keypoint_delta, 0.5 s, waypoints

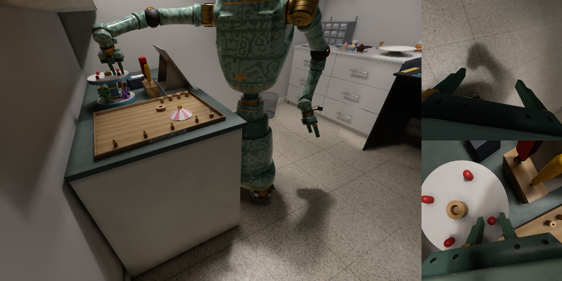R -537 249 1116, -7 93 35, 98 0 18, 34. L 622 691 1060, 33 89 -32, -10 -31 -95, 110. Base. Camera 1233, -4 55 83, 100 6 0

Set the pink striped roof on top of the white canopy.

R531457478498497504498497504 L500500500 B500500500
